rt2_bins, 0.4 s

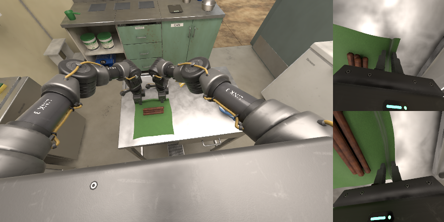R 598 -35 853, 0 0 -100, 100 -1 0, 16. L 599 117 853, 0 0 -100, 100 -1 0, 16. Base. Head -7 60. Camera 115 -8 1537, 49 -6 -87, -12 -99 0

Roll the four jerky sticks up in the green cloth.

0 125 127 128 128 129 129 236 125 128 127 128 128 128 236 128 128 128 128 128
